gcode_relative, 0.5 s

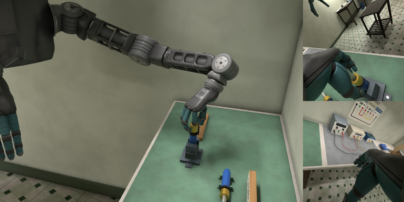R 605 -85 287, 0 0 -100, 100 0 0, 96, tips 15 -12 123, 21 106 124, 4 106 125, -13 107 122. L 580 470 135, 0 0 -100, 0 100 0, 48, tips 18 -10 125, 24 -73 125, 6 -72 125, -10 -40 66. Base. Camera 1217 -105 633, -76 48 -43, 53 85 0

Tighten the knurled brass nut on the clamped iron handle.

T2 G91 G1 X0.0 Y0.0 Z0.0 A0.0 B0.0 C0.0 S34.9
T2 M100 (thumb) -0.7 -5.8 -0.5
T2 M100 (index) 0.0 1.8 0.0
T2 M100 (middle) 0.0 2.0 0.0
M100 (base) 0.0 -0.1 -0.1
